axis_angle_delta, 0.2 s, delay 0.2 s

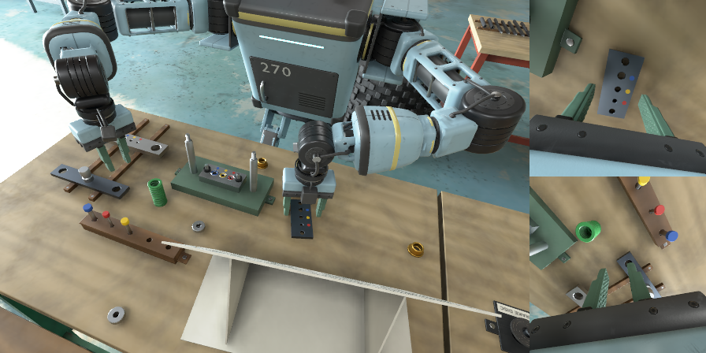R 557 -279 132, 0 0 -100, 92 -38 0, 30. L 456 148 37, -1 0 -100, -32 95 0, 68. Base. Camera 931 205 617, -67 -22 -71, -35 94 4

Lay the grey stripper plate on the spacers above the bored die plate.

right position: 0.0 0.0 0.0; rotation: 0.04 0.95 -0.31 0.1
left position: 0.0 0.0 -0.9; rotation: 0.30 -0.93 0.21 0.1
base: 0.0 0.0 0.0
